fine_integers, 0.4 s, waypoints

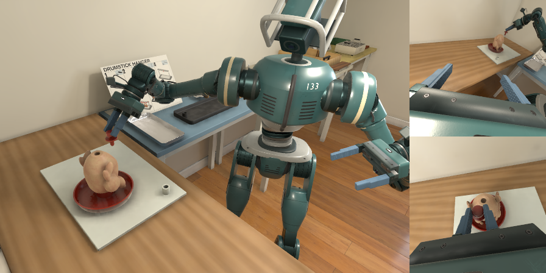R 378 -527 255, 65 -27 -71, -38 -92 0, 26. L 370 164 274, 35 -88 -33, -93 -37 -1, 110. Base. Camera 998 -54 693, -82 -22 -52, -28 96 4
37803,-52697,25451,27233,-5390,11204,2551,37016,16393,27401,17635,-12090,12613,11000,0,0,0

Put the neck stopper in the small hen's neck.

40273,-54764,25266,27235,-5386,11207,21,37015,16396,27406,17635,-12090,12615,11000,-13,-9,-2
